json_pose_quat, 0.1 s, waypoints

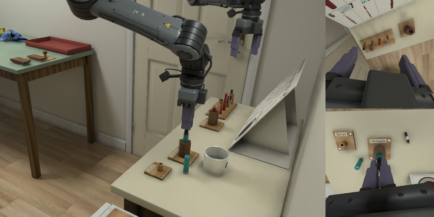R 370 -112 119, 0 0 -100, -65 76 0, 9. L 205 246 273, 0 0 -100, 0 -100 0, 94. Base. Camera 992 -581 518, -78 47 -41, 50 87 6
{"right": {"position": [0.370, -0.112, 0.119], "rotation": [0.000, 0.349, -0.937, 0.000], "gripper": 0.009}, "left": {"position": [0.205, 0.246, 0.273], "rotation": [0.000, 1.000, 0.000, 0.000], "gripper": 0.094}, "base": [0.000, 0.000, 0.000]}

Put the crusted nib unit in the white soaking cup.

{"right": {"position": [0.370, -0.113, 0.119], "rotation": [0.000, 0.555, -0.832, 0.000], "gripper": 0.000}, "base": [0.000, 0.000, 0.001]}
